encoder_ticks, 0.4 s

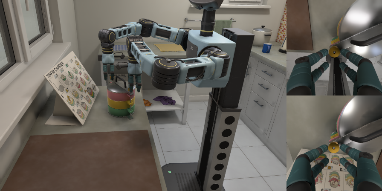R joints 103 17 -101 70 104 -87 -43, 548 -67 177, 0 0 -100, -9 100 0, 26, tips 18 -21 131, 19 21 131, -19 21 131, -19 -21 131. L joints 92 37 -83 112 -86 97 -9, 410 92 178, 0 0 -100, 9 -100 0, 27, tips 19 22 131, 19 -22 131, -19 -21 131, -19 21 131. Torso joints 710. Base. Camera 441 1114 636, -7 -90 -44, -100 6 2
3224,2239,895,2846,3234,1053,1553,26,18,-21,131,19,21,131,-19,21,131,-19,-21,131,3091,2464,1109,3326,1072,3156,1950,27,19,22,131,19,-22,131,-19,-21,131,-19,21,131,710,0,0,2048

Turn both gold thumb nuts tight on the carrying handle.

3244,2267,868,2878,3254,1067,2049,6,18,-8,126,19,0,123,-19,1,124,-19,0,123,3086,2488,1113,3328,1069,3158,1431,6,19,9,127,19,-4,125,-19,-3,125,-19,5,125,710,0,0,2048
